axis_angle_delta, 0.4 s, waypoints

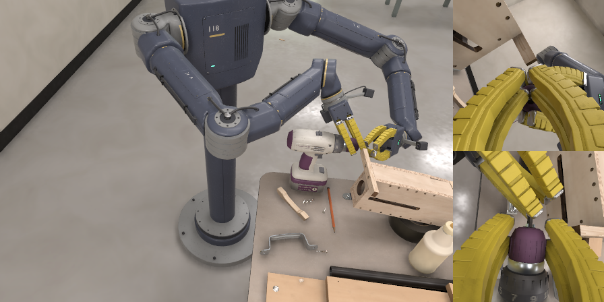R 546 190 191, 60 23 -77, 74 -52 43, 35. L 576 213 201, 18 -95 27, -30 21 93, 2. Camera 989 -453 852, -64 31 -70, 45 89 -1

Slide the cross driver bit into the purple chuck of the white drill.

right position: -0.1 0.1 0.0; rotation: 0.65 0.76 -0.05 0.8; gripper: 2.6
left position: -0.1 -0.2 -0.1; rotation: 0.43 -0.76 -0.49 0.1; gripper: 0.0
